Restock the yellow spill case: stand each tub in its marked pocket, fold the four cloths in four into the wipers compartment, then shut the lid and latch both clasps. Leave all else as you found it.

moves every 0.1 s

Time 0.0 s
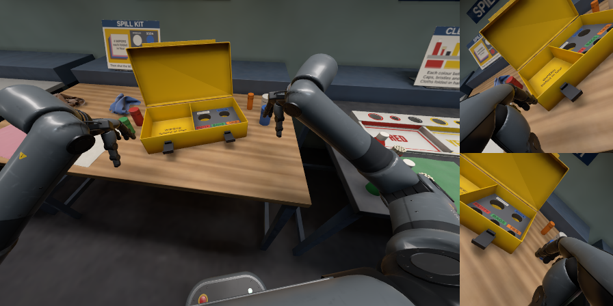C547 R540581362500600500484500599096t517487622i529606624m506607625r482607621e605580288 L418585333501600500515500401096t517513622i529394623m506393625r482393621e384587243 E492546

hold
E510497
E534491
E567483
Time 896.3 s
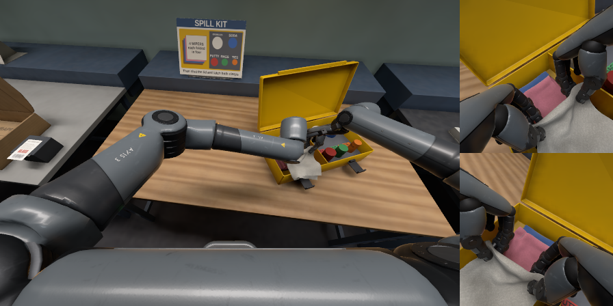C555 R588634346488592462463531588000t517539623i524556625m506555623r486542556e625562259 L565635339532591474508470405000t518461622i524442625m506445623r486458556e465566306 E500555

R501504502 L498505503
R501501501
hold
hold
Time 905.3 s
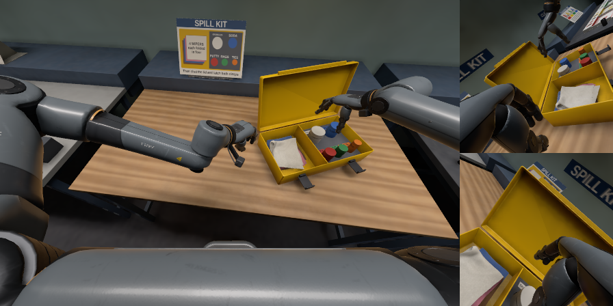C555 R599604362497600508463491593092t517492623i528598626m506601625r483599621e628546249 L517612334517597520436526428023t517473623i525433624m506433624r487460567e407543299 E500555

R494481509500501500500t499514501i499492499m500488500r501488500
R492475512t500511500i499492499m500488500r500495500
R490469515500501500500t500503500i500498500m500498500r500495500
R489465517500502500500t500501500i500499500m500499500r500498500
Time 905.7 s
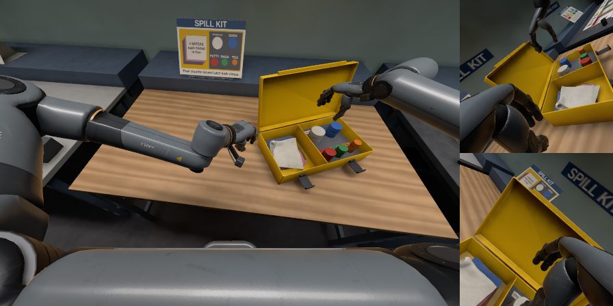C555 R596594367497600508464491593065t517506624i527588625m506588625r484589621e628548253 L517612334517597520436526428023t517473623i525433624m506433624r487460567e407543299 E500555

R489463518t500501500i500499500m500499500r500497500
R489463518500501500500t500508500i500495500m500496500r500498500
R488464519500501500500t500501500i500499500m500499500
R488466521500502500500t500502500i500498500m500499500
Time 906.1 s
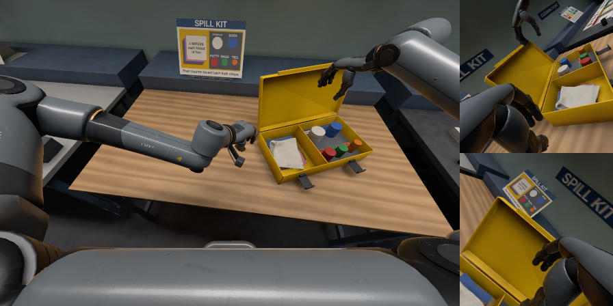C555 R591578375497600508466492594060t517510624i527585625m506587625r484586621e625549263 L517612334517597520436526428023t517473623i525433624m506433624r487460567e407543299 E500555

R486468525500502500500t500499500m500499500
R485474529500502500500i500499500
R484481533499502499500t500499500
R483488535
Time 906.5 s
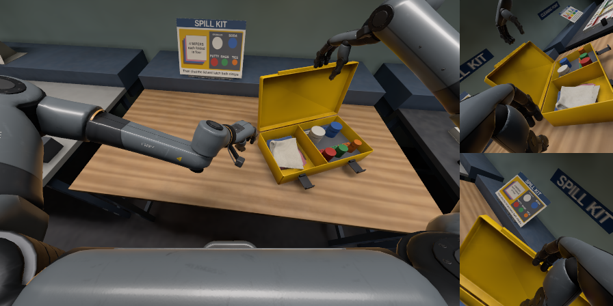C555 R584567387498600506469493595060t517509624i527585625m506586625r484586621e616550279 L517612334517597520436526428023t517473623i525433624m506433624r487460567e407543299 E500555

R483494534499501499500
R485499533499501499500
R486502532499502499500
R488507528499501499500
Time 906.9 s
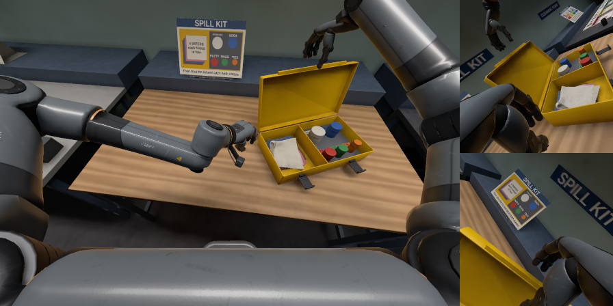C555 R578565399499600504470496595060t517509624i527585625m506586625r484586621e603549294 L517612334517597520436526428023t517473623i525433624m506433624r487460567e407543299 E500555

R491515521499501499500
R495521513e490502509
R499522506
R501521501500500500500
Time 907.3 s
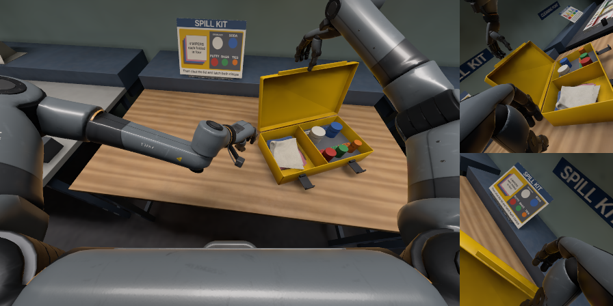C555 R575572407500600502471498596060t517508624i527585625m506586625r484586621e598550298 L517612334517597520436526428023t517473623i525433624m506433624r487460567e407543299 E500555

R501521499499500500500
R500520500
R499520500499500500500
R500519499
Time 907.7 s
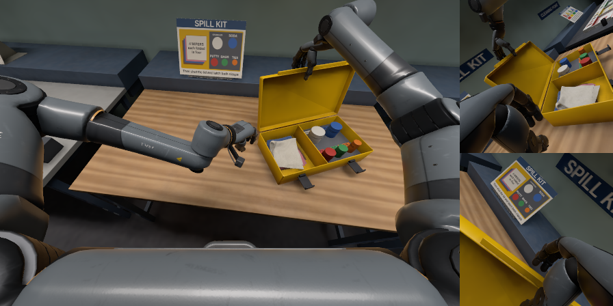C555 R575582408500600500471499596060t517508624i527585625m506586625r484586621e598554298 L517612334517597520436526428023t517473623i525433624m506433624r487460567e407543299 E500555

R501515499
R500509500500500499500
R500504500
hold
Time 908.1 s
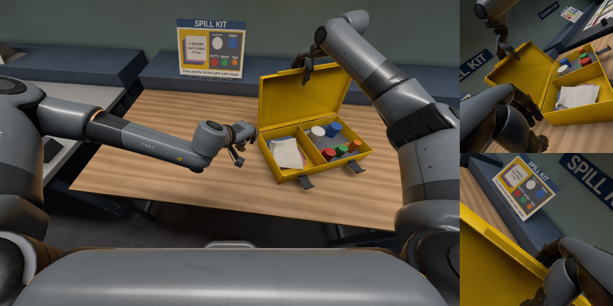C555 R575587408501600500471500596060t517508624i527585625m506586625r484586621e597556298 L517612334517597520436526428023t517473623i525433624m506433624r487460567e407543299 E500555

hold
hold
R501499496t500504500i500495500m500495500r500495500
R502499493
